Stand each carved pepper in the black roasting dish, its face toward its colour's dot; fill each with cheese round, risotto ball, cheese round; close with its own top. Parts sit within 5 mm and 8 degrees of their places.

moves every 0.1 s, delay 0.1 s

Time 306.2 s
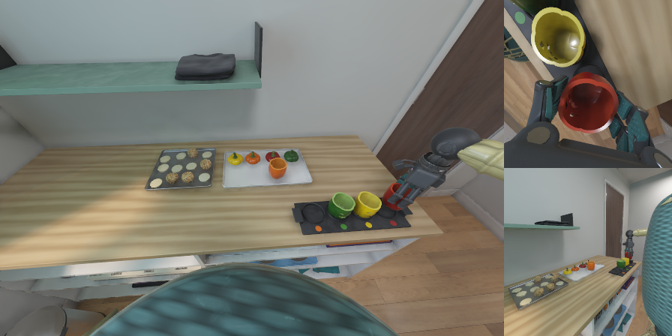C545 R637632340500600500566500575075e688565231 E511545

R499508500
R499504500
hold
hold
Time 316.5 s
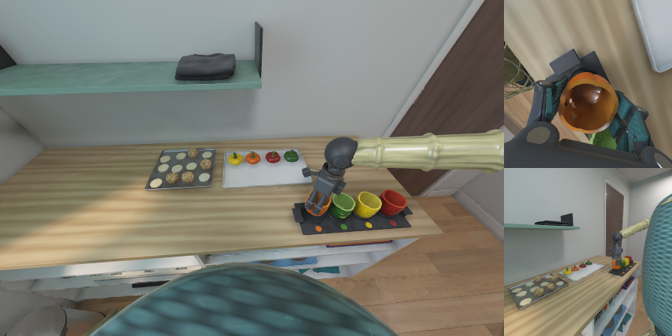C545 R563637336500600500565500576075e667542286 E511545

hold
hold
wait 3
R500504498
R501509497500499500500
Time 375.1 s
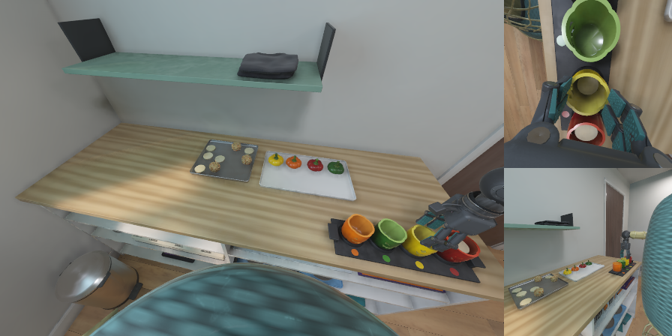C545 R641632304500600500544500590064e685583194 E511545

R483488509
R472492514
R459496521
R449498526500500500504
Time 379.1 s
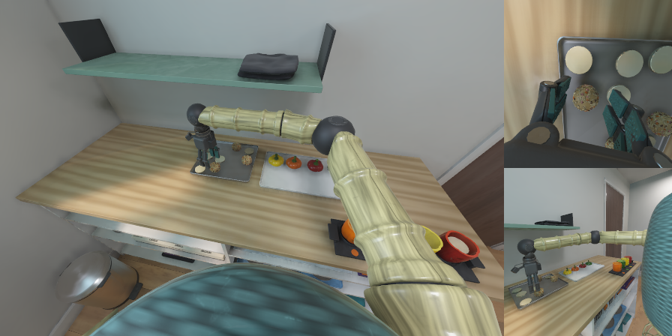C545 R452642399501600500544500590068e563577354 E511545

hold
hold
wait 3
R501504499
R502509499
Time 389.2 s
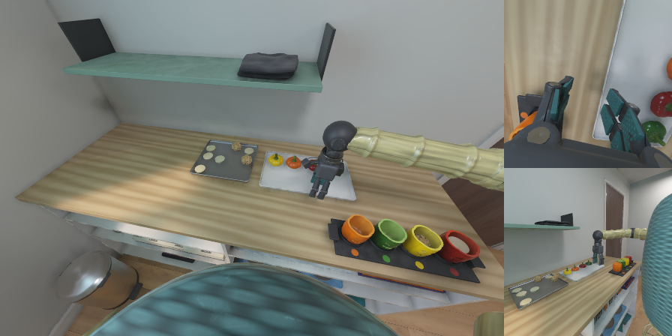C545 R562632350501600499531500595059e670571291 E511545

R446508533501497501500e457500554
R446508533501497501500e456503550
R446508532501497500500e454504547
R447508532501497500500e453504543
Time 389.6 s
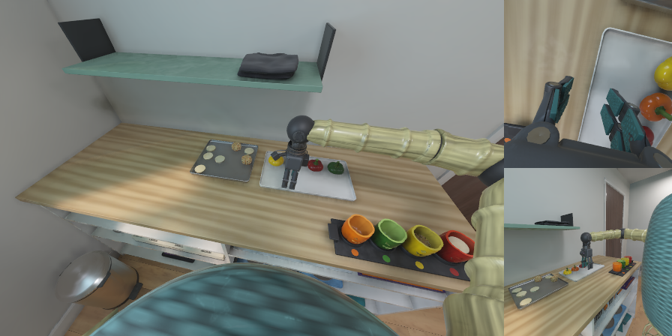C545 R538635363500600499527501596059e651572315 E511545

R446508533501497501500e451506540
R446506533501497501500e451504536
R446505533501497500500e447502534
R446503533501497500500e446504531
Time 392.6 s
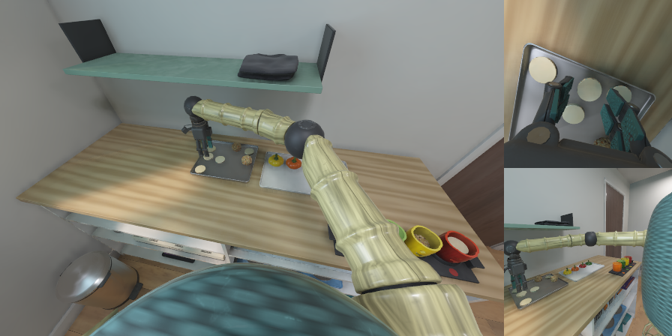C545 R442644420500600500509500600059e542580353 E511545

R500500500500499500500
R501505501500498500500
R502511502500497500500
R502518502500497500500e500511500
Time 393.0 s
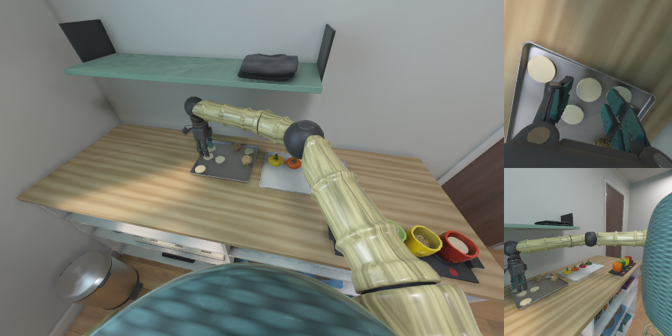C545 R443645421500600500507500600059e542580353 E511545

R501521501500497500500e499514500
R500518500e498511500
R500511500e499507500
R500505499
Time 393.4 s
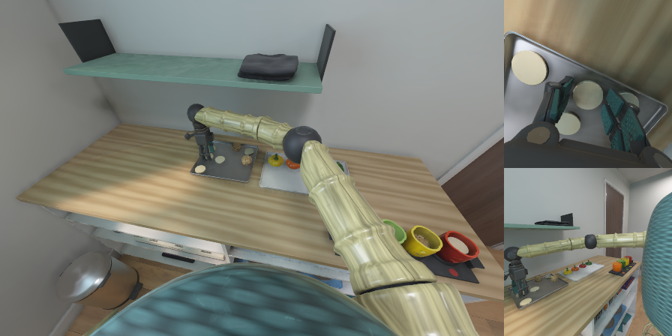C545 R443653421500600500504500600059e542585353 E511545

hold
hold
R500500500500500500485
R500500500
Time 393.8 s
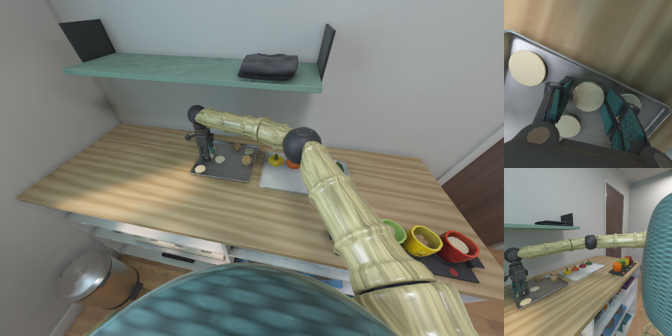C545 R443654421500600500504500600059e542586353 E511545

hold
hold
hold
R500500500500500500493
R500500500500500500504
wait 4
R500493499
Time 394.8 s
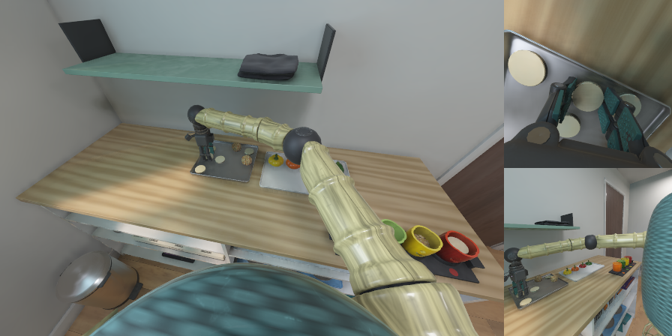C545 R443654421500600500504500600050e542586353 E511545

R501486499
R504479498
R510476496e514490502
R525480491500501500500
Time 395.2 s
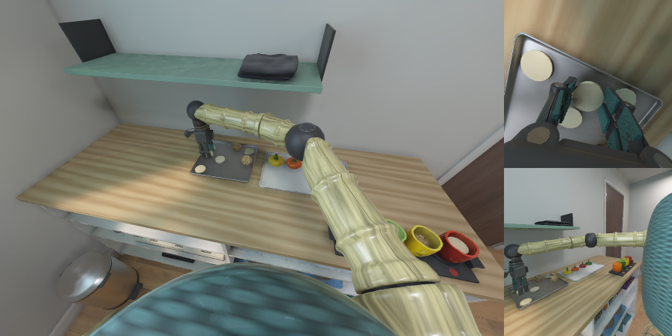C545 R444647420500600501504499600050e543582353 E511545

R540487485499502500500
R552490482499502500500e560493501
R555492479499503500500e564495497
R557494478499503500500e563494494
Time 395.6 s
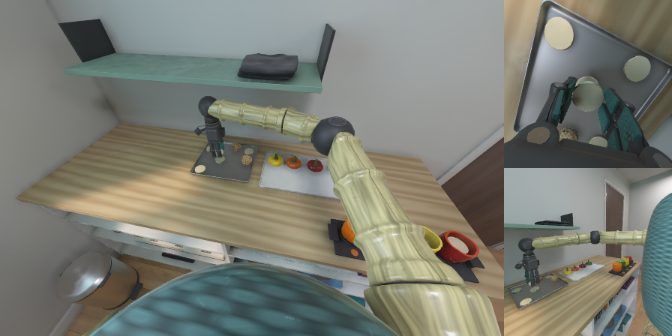C545 R462641414500600501507499600050e563578354 E511545

R559494478498503500500e563495490
R560495478498503500500e562496487
R559498478499503499500e559497484
R559500477499504499500e558498481
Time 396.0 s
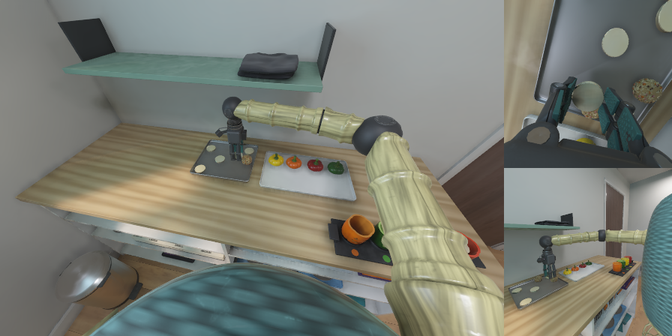C545 R488638404499600501511499599050e591575350 E511545

R559499478499504499500e557498478
R559499478499503500500e556499475
R559501477499503500500e555501472
R559500478499503500500e552500470
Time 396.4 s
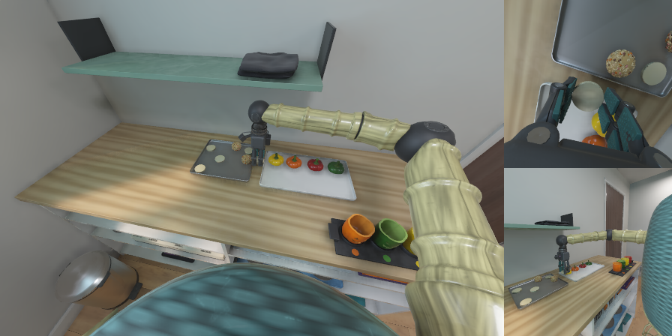C545 R513637394500600501516499599050e617574340 E511545

R558500478499503499500e551500467
R559500478499503499500e548499465
R559500478499504500500e548499461
R559500477499504500500e547502458
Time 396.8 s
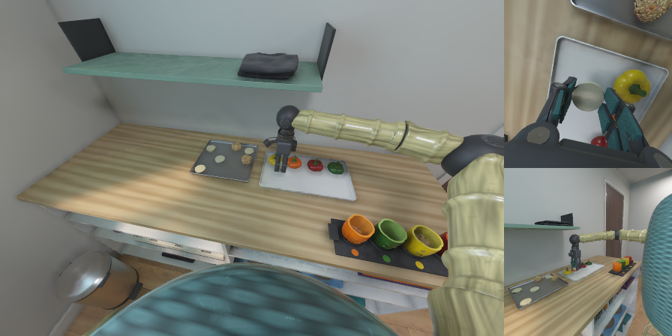C545 R539637385500600501521499598050e639574326 E511545

R559500477499503500500e544502456
R559499478499503499500e542500454
R559498478499503499500e538500453
R558495478499503500500e535498451
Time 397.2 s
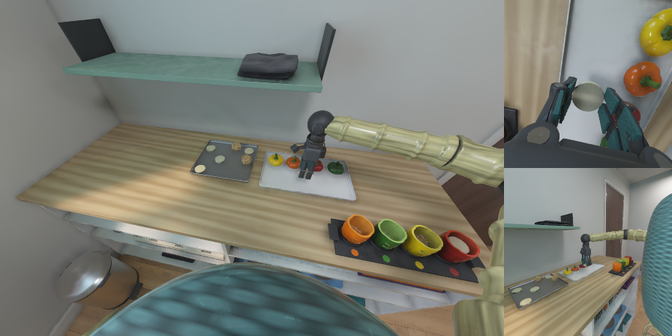C545 R564638375500600501526499597050e659575307 E511545

R558494477499503500500e533501449
R557490476500503499500e530500448
R556491474500504499500e528498445
R553492470499504500500e525500444
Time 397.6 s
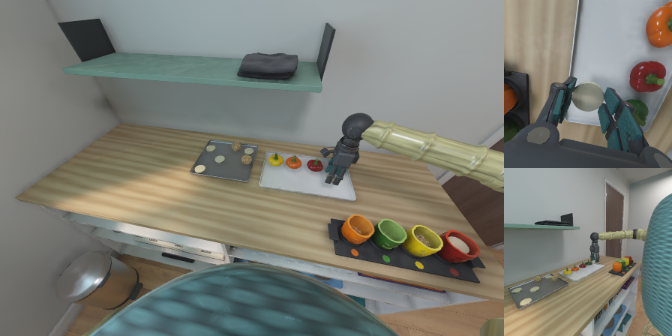C545 R590634365500600501530499595050e674574284 E511545

R551491466499503500500e522501442
R549491462499503499500e519503441
R546491459499503499500
R542491457500503500500
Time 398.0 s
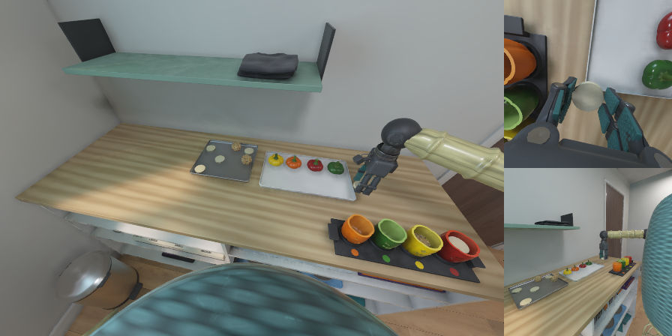C545 R612631350500600500535500594050e684575258 E511545

R538492455500503500500
R533492454499503499500
R528493455499503499500
R523495458499503500500
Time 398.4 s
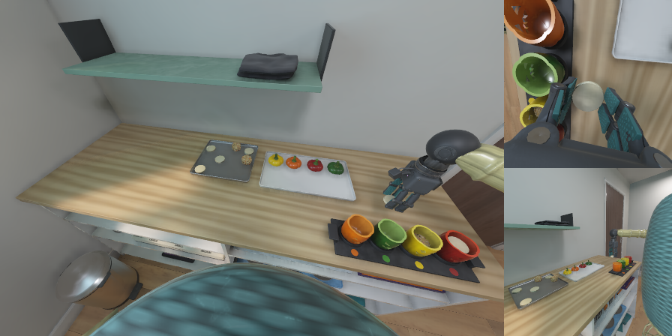C545 R628627330500600501539499592050e689577230 E511545

R519497460499502500500
R516498464499502500500
R514500468
R512502473499501500500
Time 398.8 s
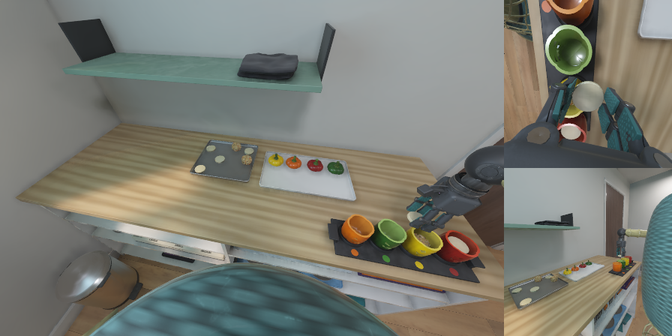C545 R637626313500600501543500590050e688580207 E511545

R509505478
R506508486
R503511492
R501510496
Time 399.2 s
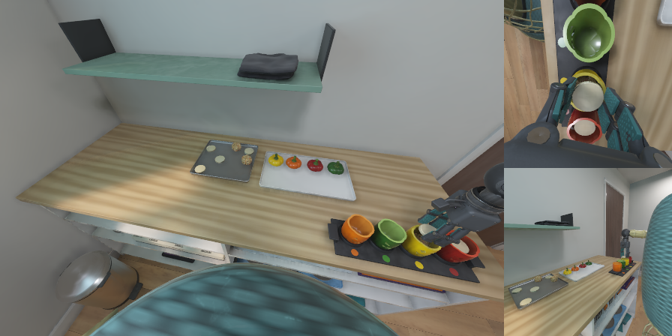C545 R641629305500600500543500590050e686583195 E511545

R500507498500501499500
hold
R499501500500500500500
hold
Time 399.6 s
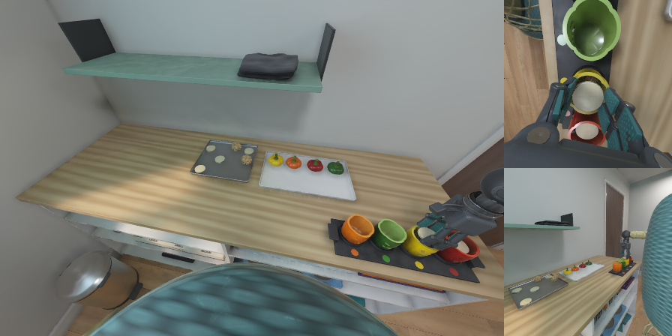C545 R641632304501600500544500590050e685583193 E511545

hold
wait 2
R499499501
hold
hold
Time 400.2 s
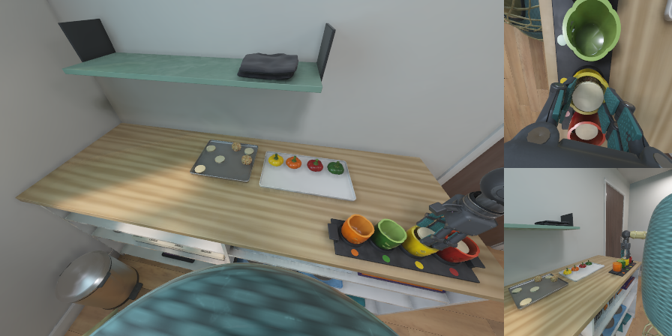C545 R641632304500600500544500590050e685583193 E511545

R499499500
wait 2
R498499500
R498499499
R498500499
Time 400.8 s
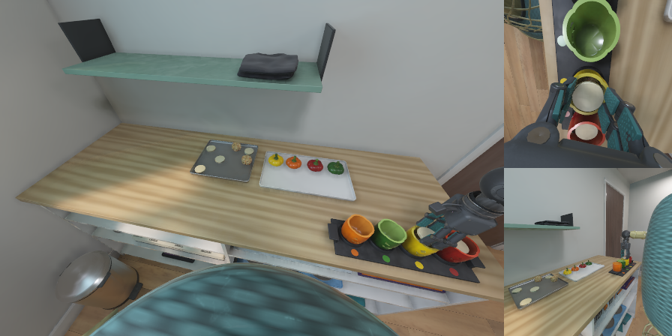C545 R640632304500600500544500590050e685583194 E511545

R499500500500500500514
hold
hold
hold
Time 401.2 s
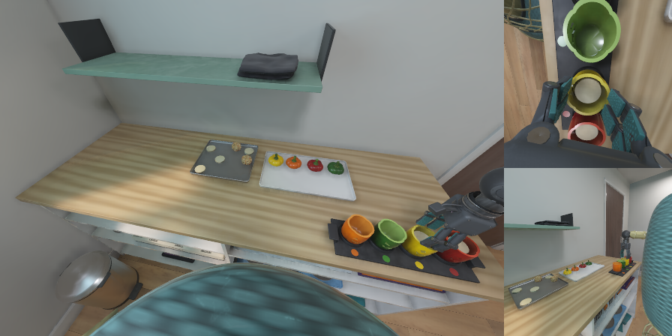C545 R640632304500600500544500590064e685583193 E511545

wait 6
R500499500500500500460
R502498500500500500460
R501498500500500500460
R500499499500500500460
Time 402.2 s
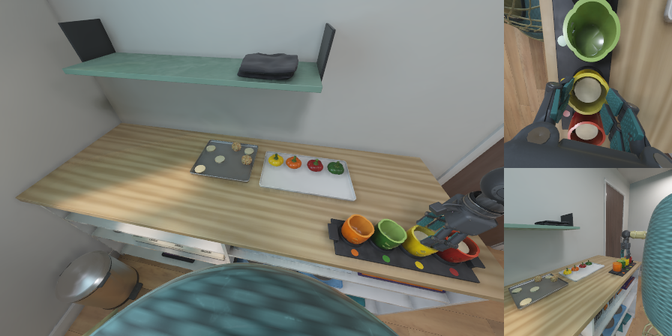C545 R641632304500600500544500590048e685583193 E511545

R498503499500500500472
R498508499
R498510500
R499510500
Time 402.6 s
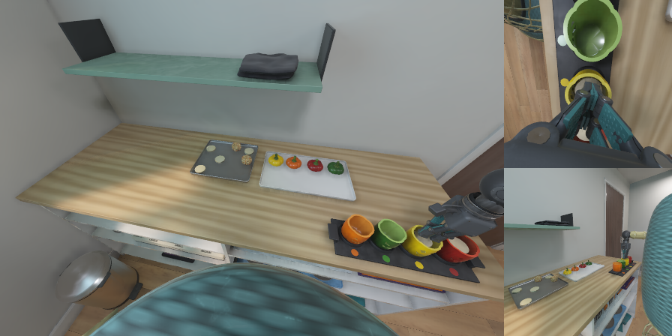C545 R641633304500600500544500590000e685583193 E511545

R500508500
R500506500
hold
R501500501
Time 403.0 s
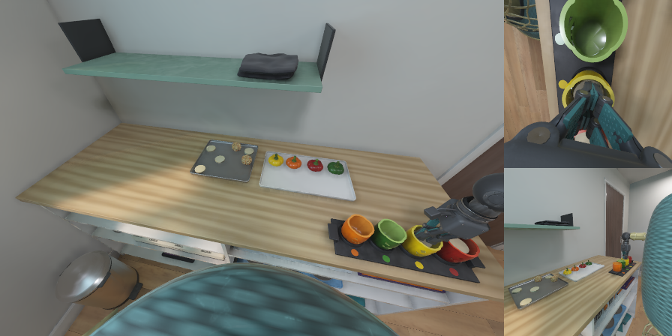C545 R641637304500600500544500590000e685583193 E511545

R502500501
R502500501
hold
R499499500
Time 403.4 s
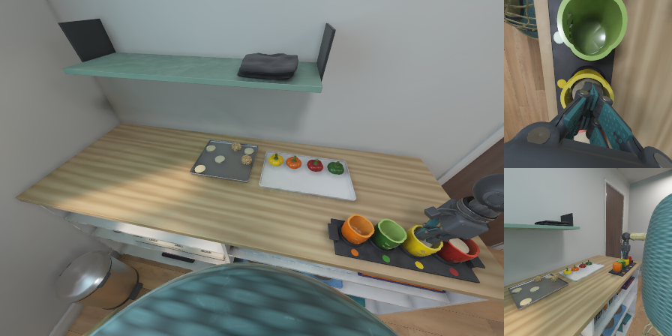C545 R641637304500600500544500590000e685583193 E511545

R499495500
R499491500
R498487500
R498485499500500500540
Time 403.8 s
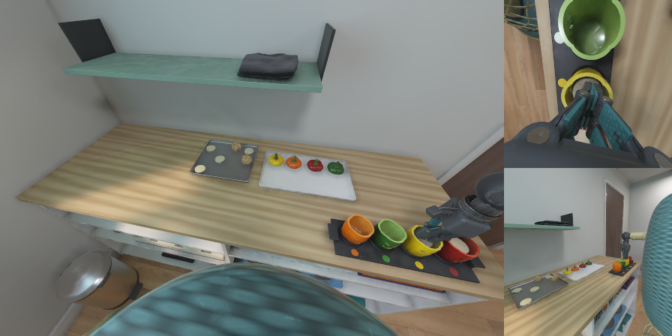C545 R641635304500600500544500590000e685583193 E511545

R499490499500500500540
R499497500500500500540
R499500501500500500540
R499500500500500500525
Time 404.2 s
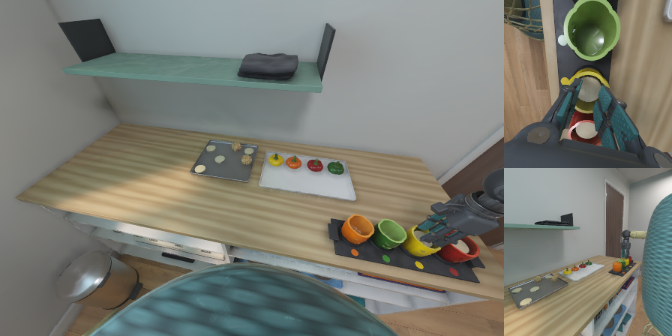C545 R641631304500600500544500590039e685583193 E511545

hold
hold
R500500501
R500501501
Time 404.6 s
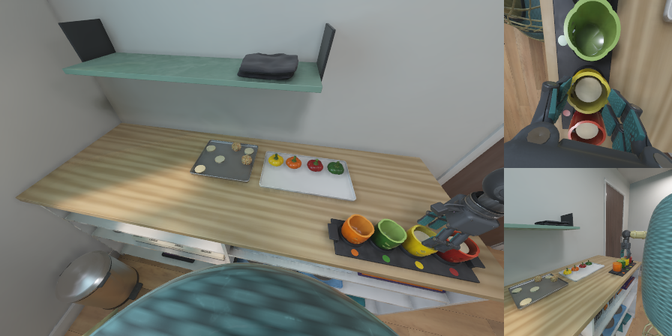C545 R641631304500600500544500590064e685583193 E511545

R499501500
hold
hold
hold
R500497500
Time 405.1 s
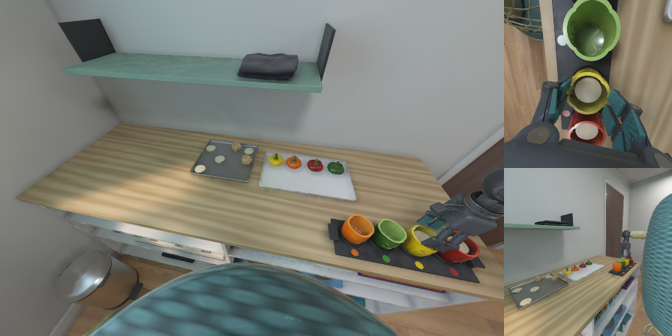C545 R641632304500600500544500590064e685583193 E511545

R499494500
R499493500
R499493500
R500495500
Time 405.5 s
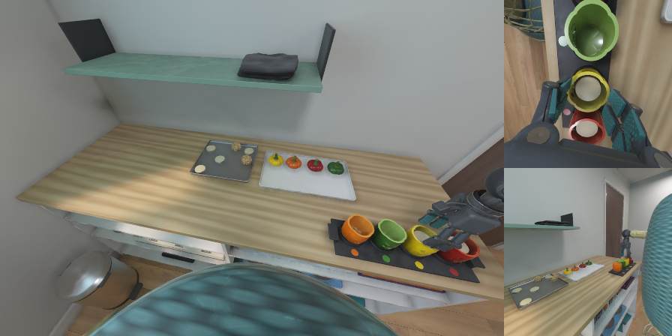C545 R641630304500600500544500590064e685583193 E511545

hold
hold
hold
B498500505
B491500518
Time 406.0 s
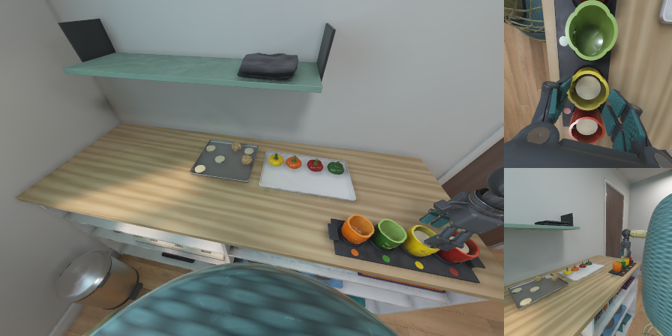C545 R641629304500600500544500590064e685583193 E511545

B482499535
R498499500 B474499550
R497499501 B470498558
B469498560
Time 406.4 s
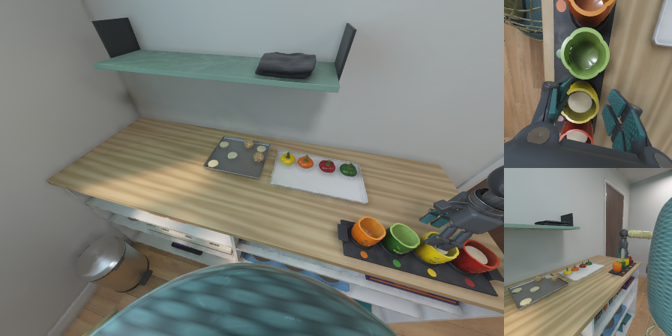C545 R641629304500600500544500590064e685583193 E511545

B472499554
B478499542
B486500526
R500500501
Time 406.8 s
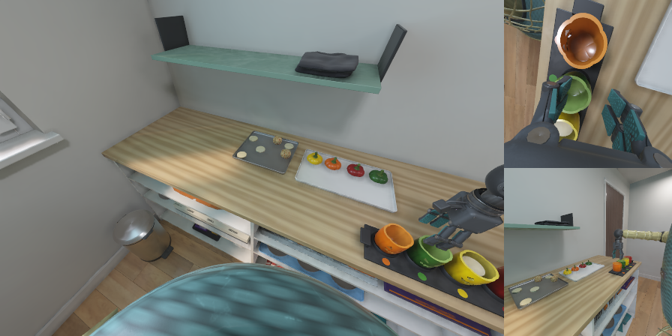C545 R641629305500600500544500590064e686583194 E511545

R501500499
hold
hold
hold
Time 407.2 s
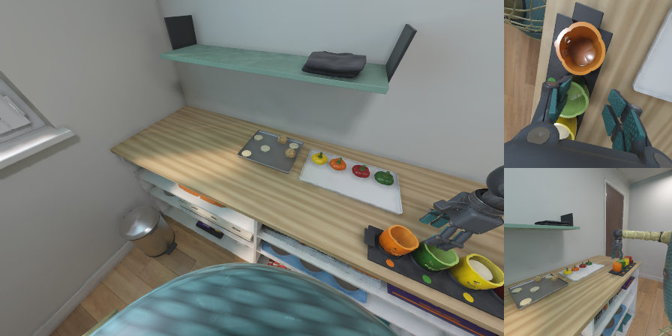C545 R641629304500600500544500590064e685583193 E511545

E495500
E474500
E441500
E408500
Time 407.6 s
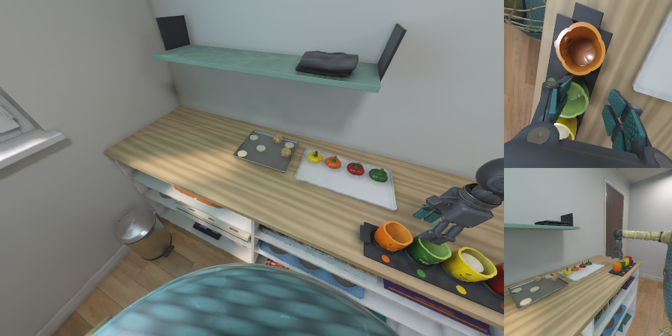C545 R637629312500600500538500592064e687583203 E508545

E387500
E384500
E400500
E432500
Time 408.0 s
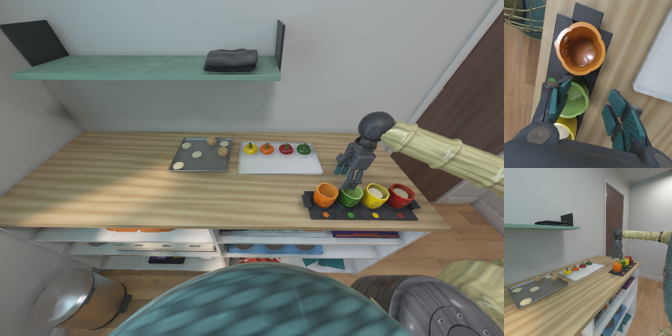C545 R586629362500600500493500600064e679583288 E481545

hold
hold
hold
hold
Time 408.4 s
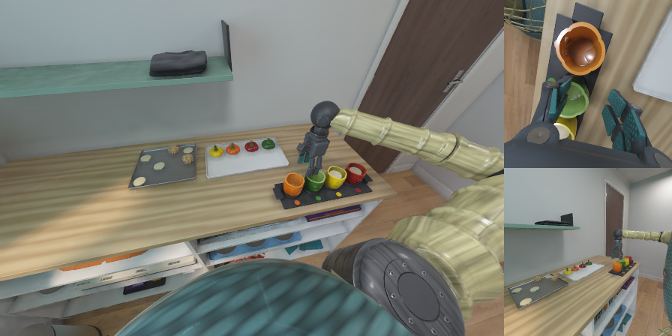C545 R561629375500600500476500597064e666583318 E471545

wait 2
R493498501
R485497503
R472497505
R461498507500500500496
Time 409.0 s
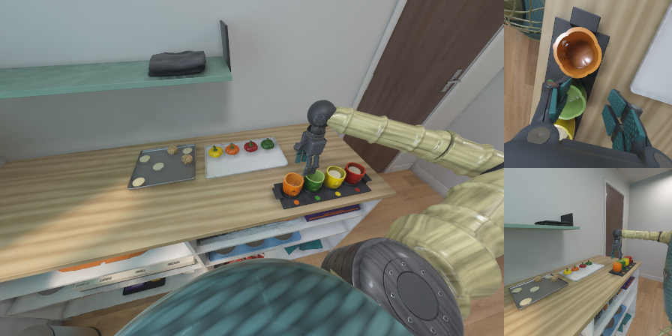C545 R558628376500600500476500597064e664583321 E471545

R449498510
R441500512
R437503513
R437506512
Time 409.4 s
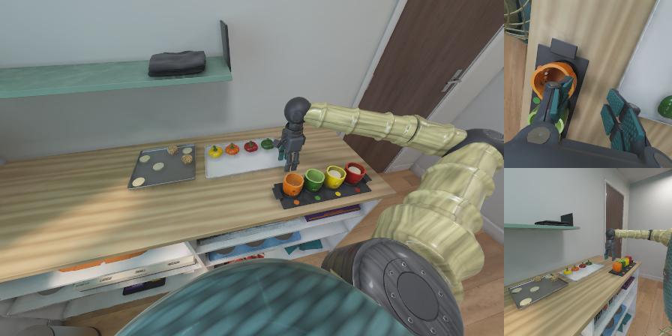C545 R537628380500600500476500597060e651577342 E471545

R437508512e449492549
R437510512e445496546
R436511513e444496542
R437510513e441497538
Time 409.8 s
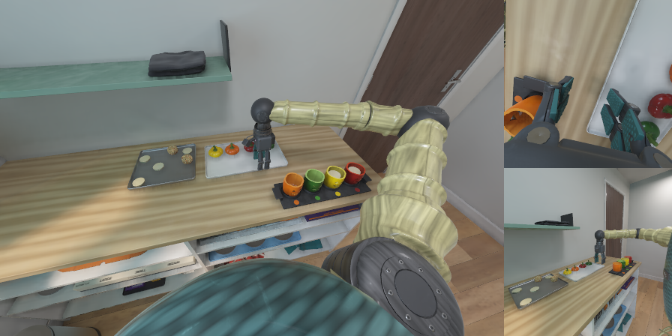C545 R510632385500600500476501597060e627573364 E471545

R437510512
R437510512501501501500
R437509513e440500526
R437507513e440501522
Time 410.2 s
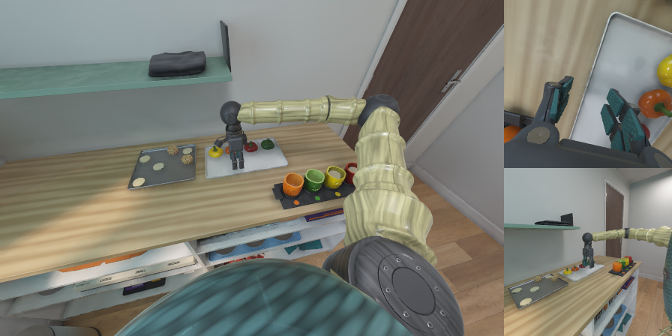C545 R482636390501600499476501597060e601571380 E471545

R438505513e440501518
R437502514e438499515
R437500513e438501512
R436500513e436502509
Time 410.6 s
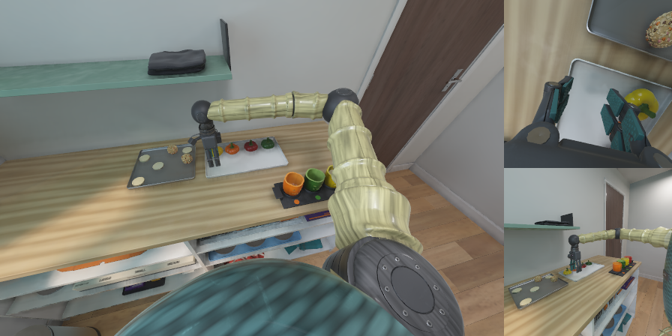C545 R455638396501600499476501597060e574571388 E471545

R437502513e438502505
R437502514e438501501
R437501514e438502498
R437499514e436502495
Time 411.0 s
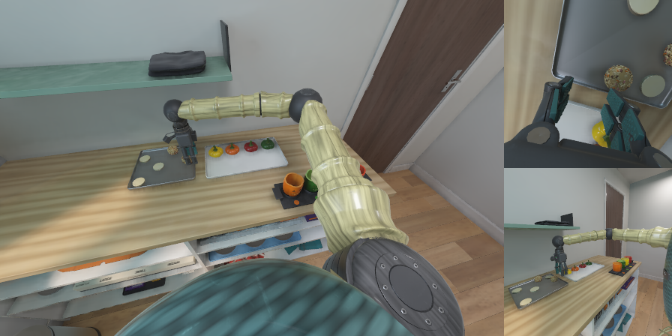C545 R427639401500600499477501597060e546571390 E471545

R437500514e437502491
R438501514e434506488
R439501514e435506483
R440501513e435504479
